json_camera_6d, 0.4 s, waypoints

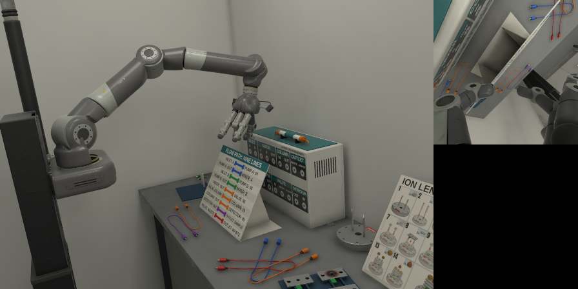R 98 -20 1562, -16 98 12, -49 3 -87, 42, tips 0 -34 158, 30 122 159, 0 31 160, -30 122 159. Base. Camera 689, -11 -96 -25
{"arm": {"position": [0.098, -0.020, 1.562], "rotation": [0.857, 0.202, -0.474, -0.489, 0.030, -0.872], "gripper": 0.042, "thumb": [0.000, -0.034, 0.158], "index": [0.030, 0.122, 0.159], "middle": [0.000, 0.031, 0.160], "ring": [-0.030, 0.122, 0.159]}, "base": [0.000, 0.000, 0.000]}

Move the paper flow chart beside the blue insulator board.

{"arm": {"position": [0.102, 0.004, 1.560], "rotation": [0.465, 0.342, -0.816, -0.858, -0.053, -0.511], "gripper": 0.042, "thumb": [0.000, -0.034, 0.158], "index": [0.030, 0.125, 0.156], "middle": [0.000, 0.031, 0.160], "ring": [-0.030, 0.125, 0.156]}, "base": [0.000, 0.000, 0.000]}
